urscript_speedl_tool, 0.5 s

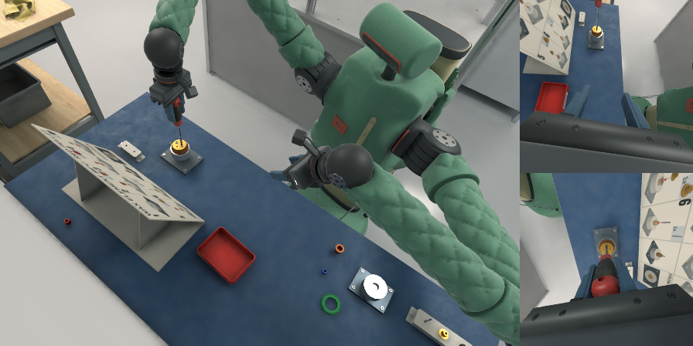R -182 670 648, 0 100 0, -50 0 -87, 33. L 114 630 448, -45 75 49, 73 0 68, 58. Base. Camera 900, 7 82 56, 100 -8 0

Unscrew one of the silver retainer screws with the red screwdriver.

speedl(in_tool([-0.003, -0.002, 0.000, 0.00, -0.01, -2.00]), a=5) # right
rq_move(255) # right
speedl(in_tool([0.001, 0.000, 0.000, 0.00, 0.00, 0.00]), a=5) # left
rq_move(122) # left
set_base([0.000, 0.000, 0.000])
